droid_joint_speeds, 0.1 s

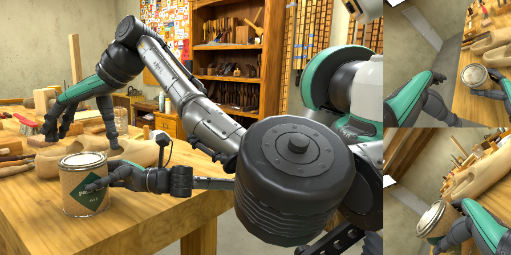R joints 24 5 -29 93 -57 -52 151, 656 -113 73, 94 33 -10, 33 -94 0, 96, tips 15 -11 123, 21 106 124, 4 104 125, -13 104 121, -28 97 106. L joints 85 16 -58 83 43 -85 42, 617 -8 200, 11 -2 -99, -97 21 -11, 96, tips 15 12 123, 21 -106 124, 4 -106 126, -12 -107 122, -28 -105 102. Torso joints 264. Camera 412 525 355, 0 -97 -24, -100 0 0

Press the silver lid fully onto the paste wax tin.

[0.02, -0.01, 0.01, -0.01, 0.01, 0.00, -0.02, 0.00, 0.010, -0.010, -0.010, 0.010, 0.012, -0.011, 0.010, 0.011, 0.000, -0.010, 0.011, -0.001, 0.000, 0.000, 0.000, 0.00, 0.00, 0.00, 0.00, 0.00, 0.00, 0.00, 0.00, 0.000, 0.000, 0.000, 0.000, 0.000, 0.000, 0.000, 0.000, 0.000, 0.000, 0.000, 0.000, 0.000, 0.000, 0.000, 0.000]
